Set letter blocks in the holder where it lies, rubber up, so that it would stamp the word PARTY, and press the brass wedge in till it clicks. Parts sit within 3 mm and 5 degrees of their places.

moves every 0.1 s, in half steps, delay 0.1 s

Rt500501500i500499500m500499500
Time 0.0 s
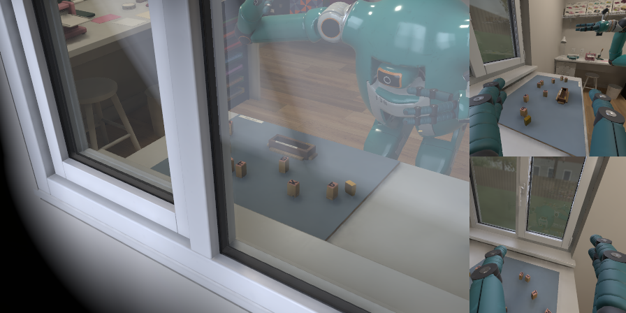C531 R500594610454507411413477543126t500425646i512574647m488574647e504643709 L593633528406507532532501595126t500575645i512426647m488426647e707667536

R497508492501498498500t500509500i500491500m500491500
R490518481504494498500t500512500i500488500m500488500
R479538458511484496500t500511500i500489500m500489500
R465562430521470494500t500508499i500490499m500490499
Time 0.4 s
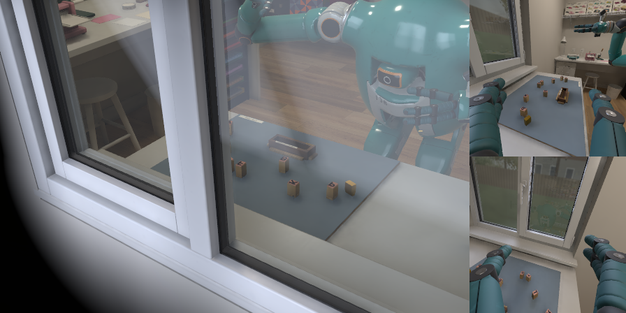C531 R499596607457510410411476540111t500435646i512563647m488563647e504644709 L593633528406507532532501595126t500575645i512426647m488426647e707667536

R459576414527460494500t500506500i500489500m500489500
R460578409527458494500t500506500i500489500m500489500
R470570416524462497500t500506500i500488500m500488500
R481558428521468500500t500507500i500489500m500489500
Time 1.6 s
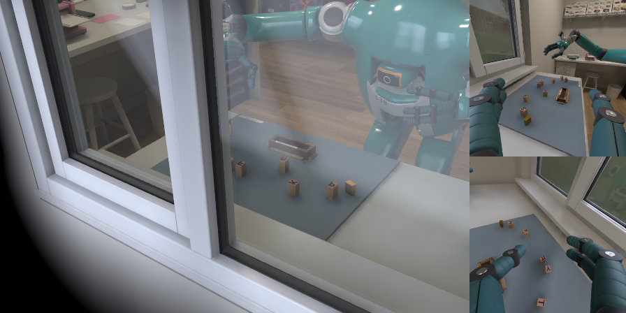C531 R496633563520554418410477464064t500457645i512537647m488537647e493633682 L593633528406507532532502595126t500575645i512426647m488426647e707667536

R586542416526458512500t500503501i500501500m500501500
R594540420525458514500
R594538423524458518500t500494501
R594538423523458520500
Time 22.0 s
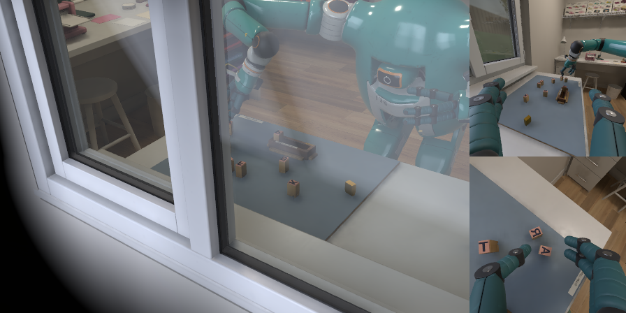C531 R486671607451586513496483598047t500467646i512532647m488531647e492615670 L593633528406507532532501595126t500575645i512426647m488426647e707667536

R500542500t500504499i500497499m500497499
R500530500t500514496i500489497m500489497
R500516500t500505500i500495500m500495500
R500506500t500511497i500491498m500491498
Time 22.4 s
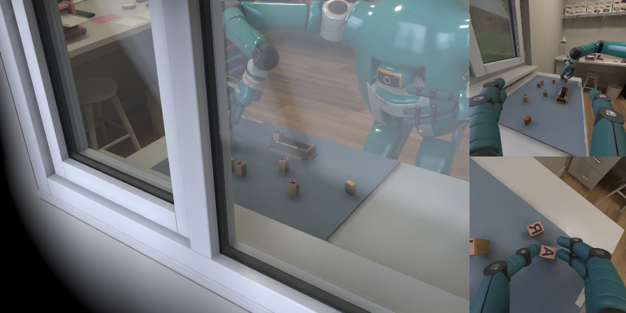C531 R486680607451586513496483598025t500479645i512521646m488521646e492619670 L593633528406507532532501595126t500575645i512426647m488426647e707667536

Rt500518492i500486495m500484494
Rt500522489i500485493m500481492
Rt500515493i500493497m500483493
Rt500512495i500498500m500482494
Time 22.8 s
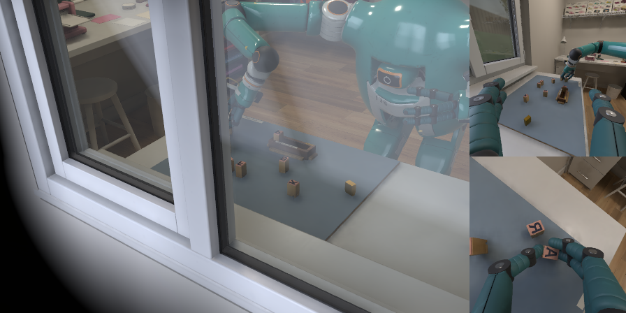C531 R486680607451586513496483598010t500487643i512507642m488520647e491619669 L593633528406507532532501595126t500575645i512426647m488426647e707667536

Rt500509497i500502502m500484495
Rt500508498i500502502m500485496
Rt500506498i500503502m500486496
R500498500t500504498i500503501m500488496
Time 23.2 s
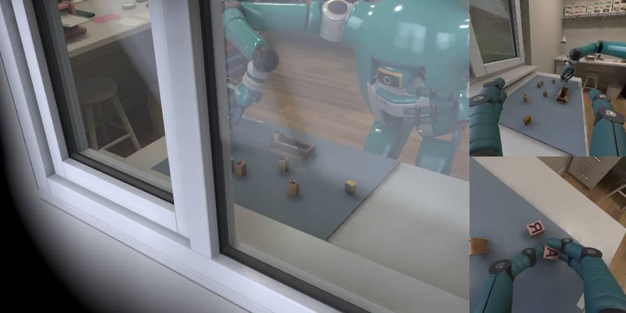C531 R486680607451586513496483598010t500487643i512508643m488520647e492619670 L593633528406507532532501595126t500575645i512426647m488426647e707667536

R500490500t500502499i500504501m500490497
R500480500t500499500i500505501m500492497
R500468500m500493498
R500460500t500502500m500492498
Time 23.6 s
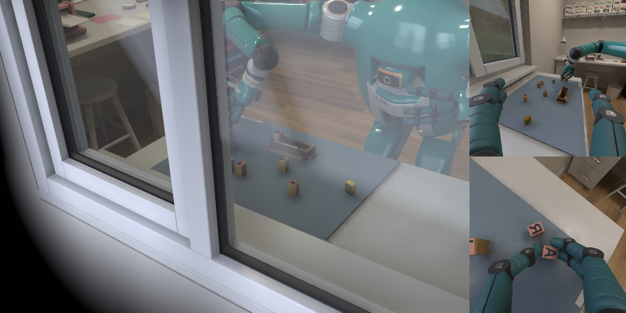C531 R486678607451586513496483598015t500484644i512512644m488519647e492618670 L593633528406507532532501595126t500575645i512426647m488426647e707667536

R500464500t500506498i500499500m500491497
R500472500t500510497i500496499m500490497
R500486500t500509497m500491497
Ri500498500
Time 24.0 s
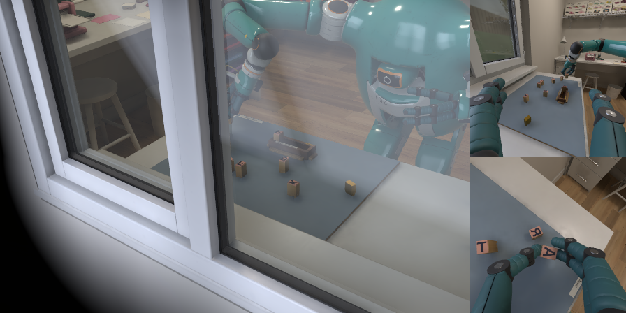C531 R486671607451586513496483598015t500483645i512513645m488518646e492615670 L593633528406507532532501595126t500575645i512426647m488426647e707667536

Rt500505498i500501500m500492497
Rt500503499i500503501m500493498
R500498500t500501500i500504501m500494498
R500484500t500501500m500495498
R505468497497504497500
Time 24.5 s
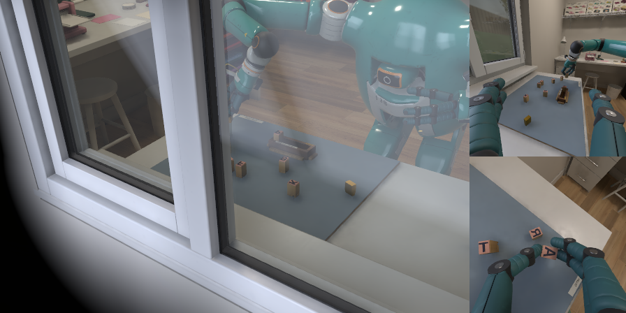C531 R486670607451586513496483598016t500483645i512513645m488519647e492615670 L593633528406507532532501595126t500575645i512426647m488426647e707667536

R522464487483522496500
R535470478469540496500t500503499m500495499
R538482475461550496500t500504498m500494498
R533492481460552491500t500505498i500499500
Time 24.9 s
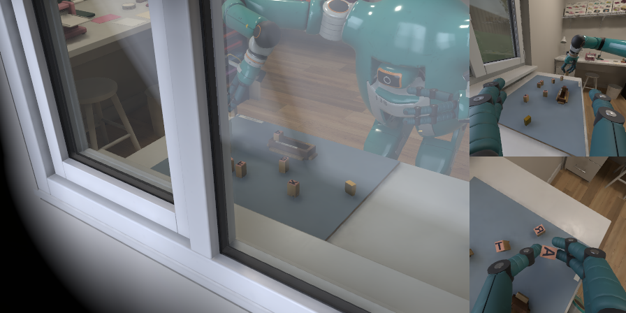C531 R490664604455589509511495599017t500482645i512514645m488518646e492613669 L593633528406507532532501595126t500575645i512426647m488426647e707667536

R529498482461554490500
R527498484462556488500t500505498i500498500m500493498e501496508
R527500484465556485500t500506498m500492498e502492507
R524500484466556484500
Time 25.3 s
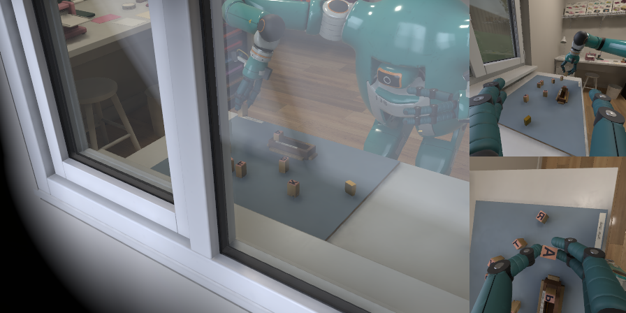C531 R497663600463593499549520585016t500483645i512514645m488518646e492613670 L593633528406507532532501595126t500575645i512426647m488426647e707667536

R524500484468556482500t500505499
R524498484469558481500t500504499i500501500m500493498
R524498484472558481500t500503499m500494498
R523500486474558478500t500502500i500502501m500495499
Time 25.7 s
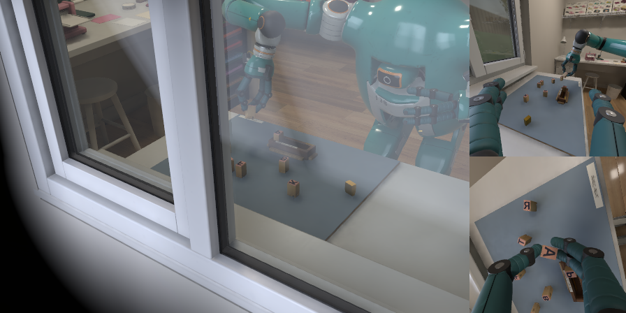C531 R503663596472596490581529550015t500483645i512513645m488518647e492613672 L593633528406507532532501595126t500575645i512426647m488426647e707667536

R523500486476558476500t500501500i500503501m500496499
R522500487479560476500
R523500486481560476500t500501499m500497499
R522498484484560473500
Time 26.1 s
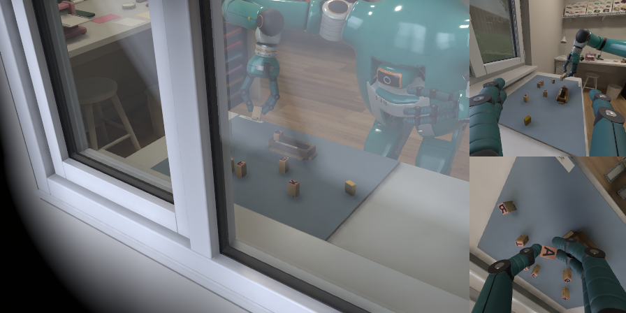C531 R508663593482597483598519506018t500482646i512515646m488518647e492614673 L593633528406507532532501595126t500575645i512426647m488426647e707667536

R520500486485558471500i500501500
R520500486487558470500t500502499m500496499e501498508
R523500486488560468500t500505498i500498499m500495498e502496504
R522498484491560468500t500507498i500497499m500493498
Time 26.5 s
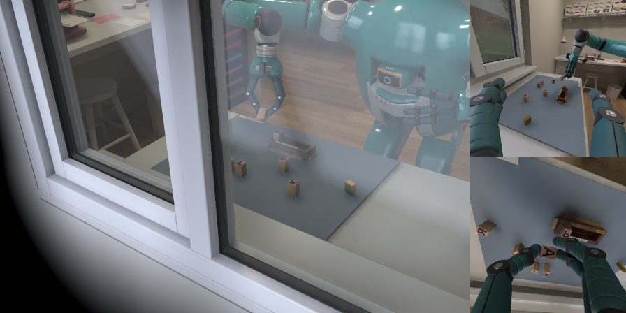C531 R513663590494597477593497462019t500482645i512516646m488518647e492615673 L593633528406507532532501595126t500575645i512426647m488426647e707667536

R522500484494558468500t500507498i500496499
R523500486496558465500t500507498m500492498
R524500484499558465500t500506498
R523500483502556464500t500504499i500501500m500493498
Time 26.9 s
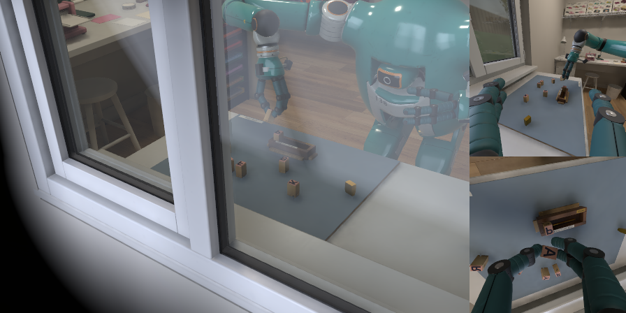C531 R519663586506596472564475427015t500484645i512513645m488519647e492615673 L593633528406507532532501595126t500575645i512426647m488426647e707667536

R524504484503554463500t500502499m500494498
R524506484504554461500t500501500i500502501m500495498
R523510483507556461500t500501500i500502501
R522516484510554461500t500501500i500502501m500496499e498508499
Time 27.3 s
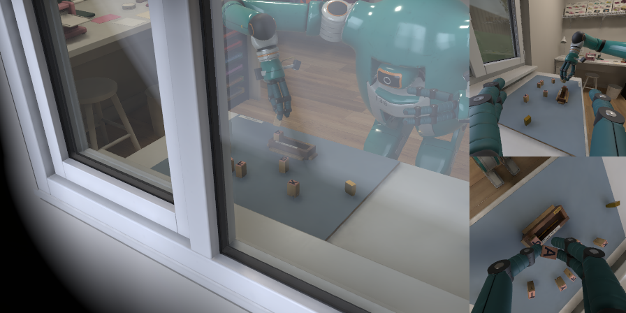C531 R524663583520593469521465409016t500483645i512514645m488518647e492617672 L593633528406507532532502595126t500575645i512426647m488426647e707667536

R518528489513552461500e500510497
R509534492514548462500e499514507
R503536497512536471500i500501500m500497499
R500530500507522482500t500501499
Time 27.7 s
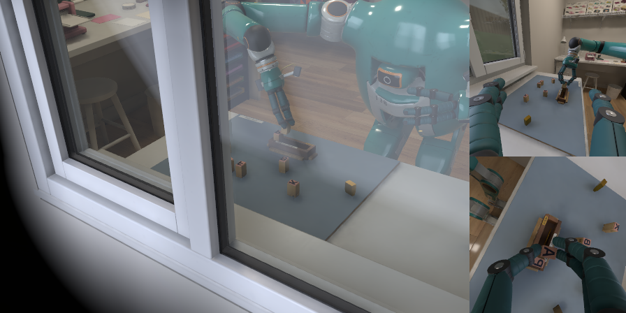C531 R528668580534588467475475407018t500482646i512515646m488518647e492620672 L593633528406507532532501595126t500575645i512426647m488426647e707667536

R500520500504510493500i500501500
R500506500i500501500
R500500500500500500500t500504499i500499500m500496499
Rt500507498i500496499m500493498
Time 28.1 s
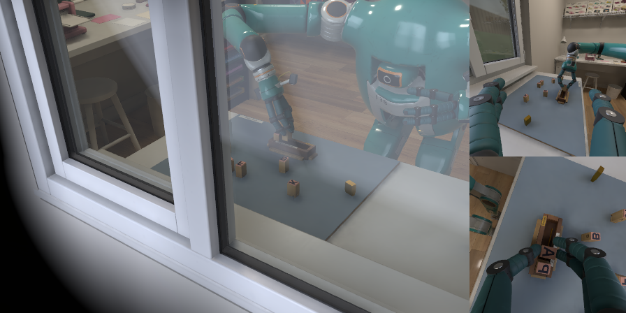C531 R528672580537587467463481409019t500481645i512516646m488518647e492622673 L593633528406507532532501595126t500575645i512426647m488426647e707667537

Rt500509497i500495498m500492497
R496502502501500498500t500507498
R493504502505500497500t500505499i500499500m500493498
R492506503507500495500t500503499i500502501m500494498
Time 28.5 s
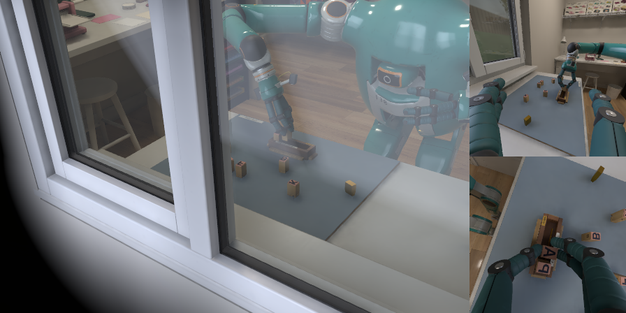C531 R528672580538587467463482409015t500484645i512512645m488518647e492622673 L593633528406507532532501595126t500575645i512426647m488426647e707667537

R493506502505500497500t500502499
R496508502504500498500t500501500i500503501m500495499
R497508500m500496499
R498512499
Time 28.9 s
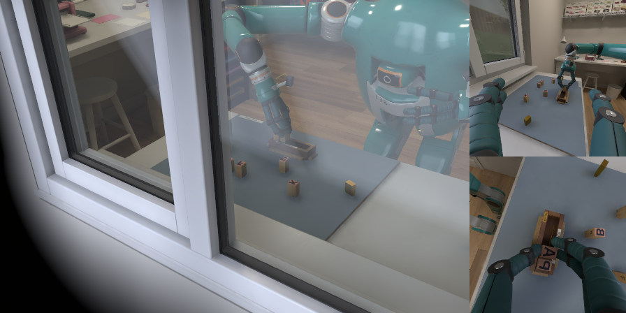C531 R527674581540587471463486408017t500483645i512514646m488518647e491623672 L593633528406507532532501595126t500575645i512426647m488426647e707667537

R500512500t500502499i500502500m500497499
R499514502
R497512503t500501499
R496510502t500502499
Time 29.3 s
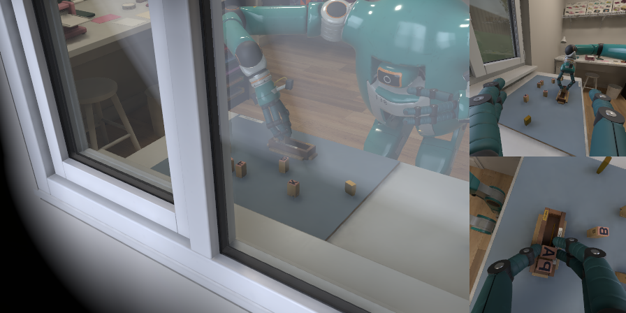C531 R527676581540587471463486408018t500482646i512516646m488518647e491624672 L593633528406507532532501595126t500575645i512426647m488426647e707667537

R496508502t500505499i500498500m500495499
R497504503t500508498i500496499m500493498
Ri500495499m500492498
Rt500506498i500497499m500493498
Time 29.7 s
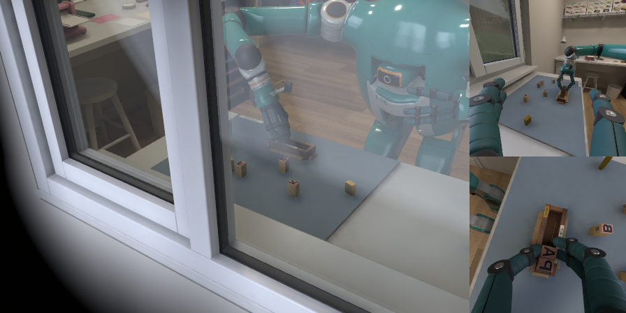C531 R526678581540587471463486408017t500483645i512515646m488518647e491624672 L593633528406507532532501595126t500575645i512426647m488426647e707667537

Rt500503499i500501500m500494498
Rt500502499m500496498
Rt500501500i500501501m500498500
Rt500499500i500501500m500501500
Rt500498500i500501500m500502500
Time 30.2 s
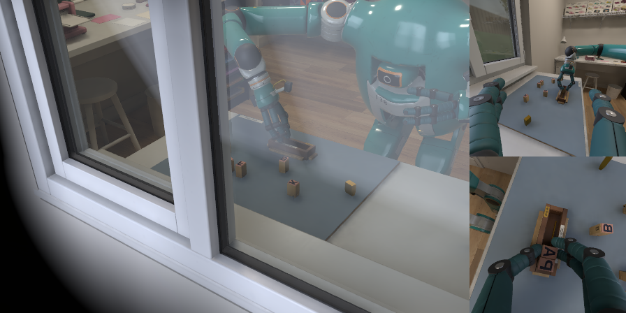C531 R526678581540587471463486408016t500483645i512514645m488519647e491624672 L593633528406507532532501595126t500575645i512426647m488426647e707667537

Rt500497500i500503500m500503500
Rt500496500i500504500m500504500
Rt500488500i500513501m500511500
Rt500481500i500521501m500517500
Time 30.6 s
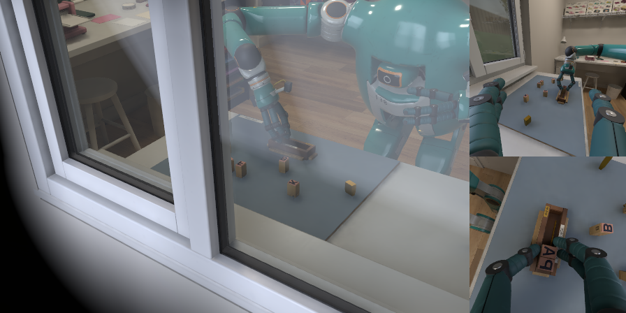C531 R526678581540587471463486408024t500479646i512517646m488523647e491624672 L593633528406507532532501595126t500575645i512426647m488426647e707667537

Rm500514500
Ri500512500m500508499
hold
hold
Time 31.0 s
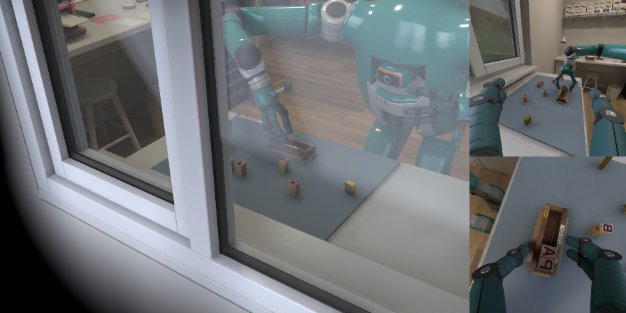C531 R526678581540587471463486408058t500461646i512536646m488537647e491624672 L593633528406507532532501595126t500575645i512426647m488426647e707667537

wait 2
R500496500
R500482500
R496466502500504500500
R481456510500524500500
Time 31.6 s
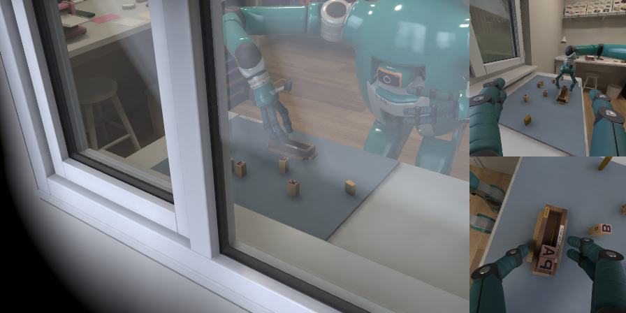C531 R526676581540587471463486408060t500461646i512538646m488538646e491624672 L593633528406507532532501595126t500575645i512426647m488426647e707667537

R464454517500544500500
R456468523500556500500
R453484523497560500500
R452494522497560500500
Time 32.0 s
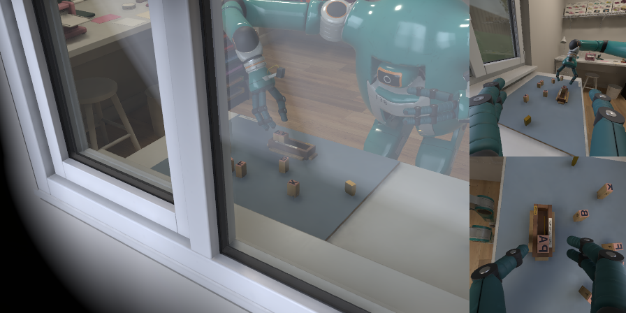C531 R520668583532587463443486419060t500461646i512538646m488538646e493617681 L593633528406507532532502595126t500575645i512426647m488426647e707667537

R455496522500558500500
R455498522500558500500
R455498522499560502500
R455498522499560502500
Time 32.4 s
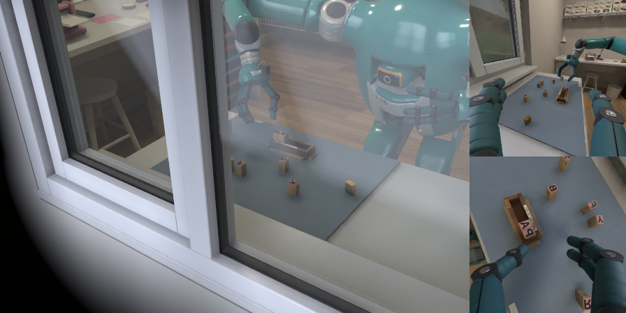C531 R509667588510587451412485456060t500461646i512538646m488538646e497611691 L593633528406507532532501595126t500575645i512426647m488426647e707667537

R455498522500560500500
R453498520502560501500
R453496520502560501500
R455498519500560500500
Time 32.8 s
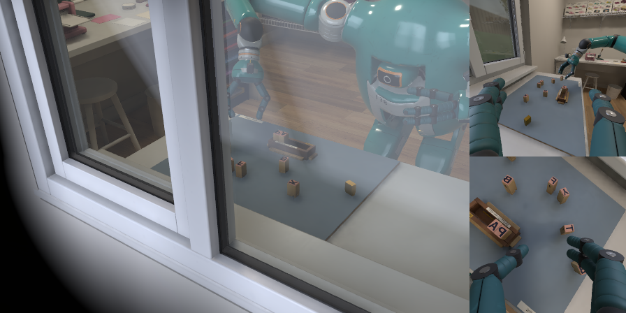C531 R498667593487587452401484498060t500461646i512538646m488538646e499608695 L593633528406507532532501595126t500575645i512426647m488426647e707667537

R455498519500560500500
R455498519502560501500
R455498519502560501500e490510478
R453502517500560500500e490510472
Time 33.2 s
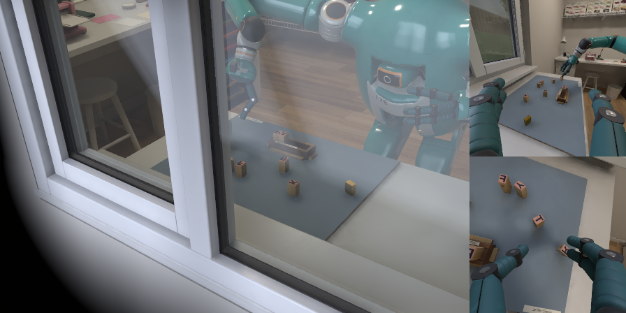C531 R488666597467587462410484541060t500461646i512538646m488538646e498609693 L593633528406507532532501595126t500575645i512426647m488426647e707667537

R454504516500558500500
R467514514502542501500
R479522509502526501500
R490516505
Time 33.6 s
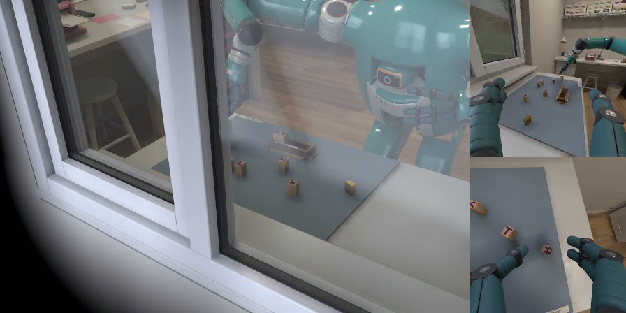C531 R478667601455587478433483572060t500461646i512538646m488538646e495612688 L593633528406507532532501595126t500575645i512426647m488426647e707667536

hold
R500500500500500500500
hold
R500502500t500504500i500496500m500496500
R503512500t500512500i500488500m500488500
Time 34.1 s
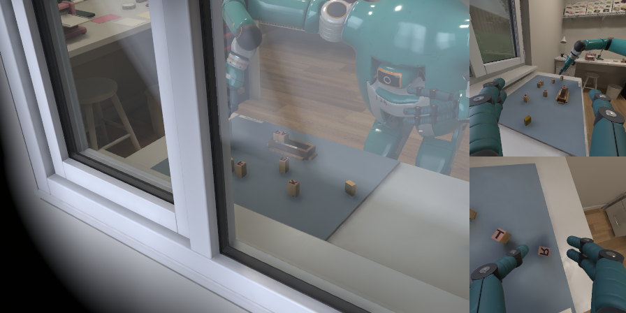C531 R477669602454587481436483575060t500461646i512538646m488538646e495613687 L593633528406507532532502595126t500575645i512426647m488426647e707667536

R503522500t500512500
R501536498t500512500i500488500m500488500
R501546498t500512500i500488500m500488500
R500542500t500504499i500497500m500497500
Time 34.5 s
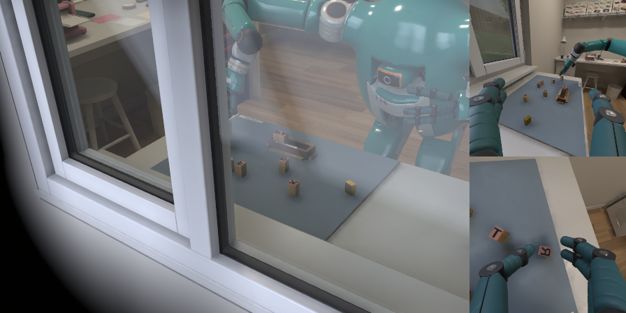C531 R477674601454587480436483575036t500473646i512526646m488527646e495614687 L593633528406507532532501595126t500575645i512426647m488426647e707667536

R500528500t500514495i500489497m500489497
R500514500t500502500i500499500m500498500
Rt500511497i500491498m500491498
Rt500520491i500485494m500483493
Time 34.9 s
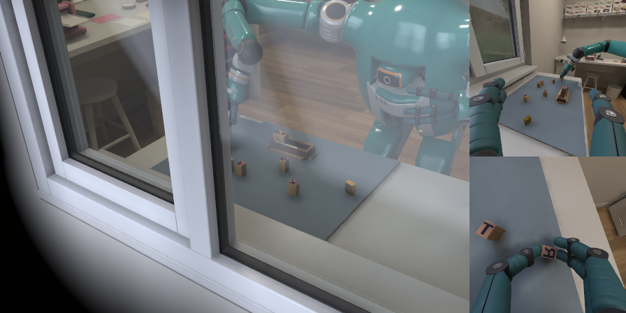C531 R477680601454587480436483575018t500483644i512517645m488519646e494617686 L593633528406507532532501595126t500575645i512426647m488426647e707667536

Rt500525487i500481492m500479491
Rt500517491i500490496m500480492
Rt500513495i500499501m500481494
Rt500509497i500504503m500483495
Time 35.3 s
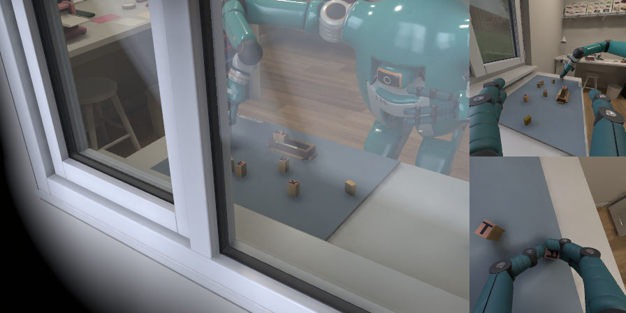C531 R477680601454587480436483575007t500488642i512503640m488521646e494617686 L593633528406507532532501595126t500575645i512426647m488426647e707667536

Rt500506498i500506503m500486496
Rt500501500i500509503m500490497
R500500500t500499501i500508503m500492498
R500492500t500498501m500493498
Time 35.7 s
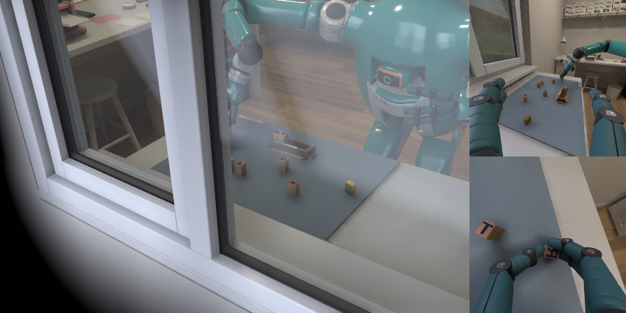C531 R477680601454587480436483575011t500487644i512509644m488521647e494617686 L593633528406507532532501595126t500575645i512426647m488426647e707667536

R500480500i500503501
R500466500m500495499
R501458498i500502500
R501462498i500501500m500495499
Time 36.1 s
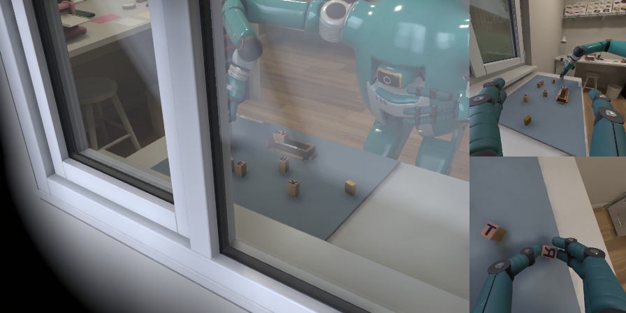C531 R477676602454587481436483575017t500483645i512515646m488519646e494615686 L593633528406507532532501595126t500575645i512426647m488426647e707667536

R500474500t500503499i500499500
R500486500
Rt500504499
hold
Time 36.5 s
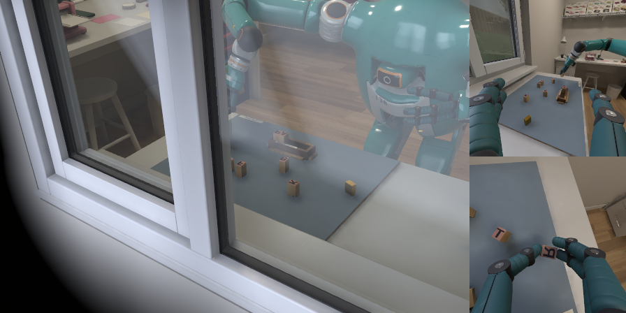C531 R478670601454587480436483575017t500483645i512515646m488519647e495614687 L593633528406507532532501595126t500575645i512426647m488426647e707667536

Rt500503499
R500498500t500502499i500501500m500496499
R500482500
R507466498500496500500t500501499m500497499
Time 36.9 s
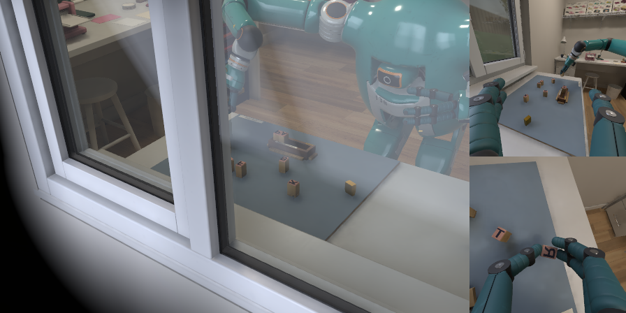C531 R478670601454587481436483575017t500483645i512515646m488519647e495614687 L593633528406507532532501595126t500575645i512426647m488426647e707667536

R530464487500476500500t500502500m500496499
R555470476500456500500t500504499i500499500m500494498
R562482474500444500500t500506498i500497499m500493498
R556492475500440500500i500498499
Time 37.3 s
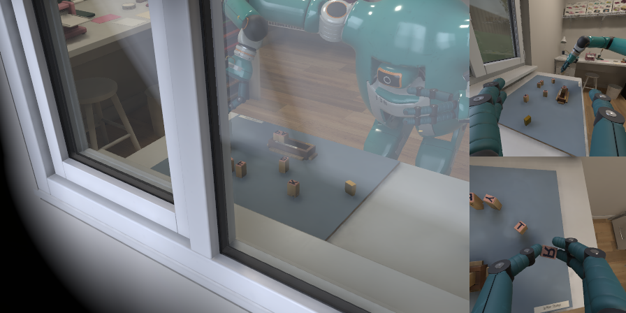C531 R486663598459587471421483560017t500483645i512515646m488519647e495611688 L593633528406507532532501595126t500575645i512426647m488426647e707667536

R554500475500440500500t500504499i500499500m500495499
R555500476498440499500t500503500i500501501
R554498478498440499500t500502500e506488511
R552498477498440499500i500502500m500496498e503492503
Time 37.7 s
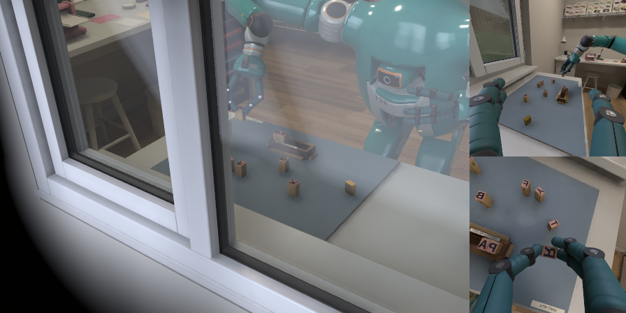C531 R498662593476587456403483520016t500483646i512514646m488519647e497610691 L593633528406507532532501595126t500575645i512426647m488426647e707667536

R552498474498440499500t500501499m500496499e498500496
R554500475500440500500i500502500m500497499e495506488
R554500475500440500500
R555500474498440499500
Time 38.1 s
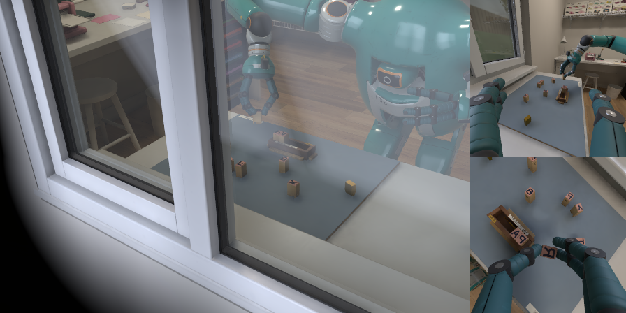C531 R510662587497587450404483476018t500482645i512516646m488519647e497609690 L593633528406507532532501595126t500575645i512426647m488426647e707667536

R552500474498442499500t500505499i500498500m500495499
R552500474500440500500t500506498i500497499m500494498
R553502472500440500500m500493498
R553508472500440500500t500504499i500499500m500494499
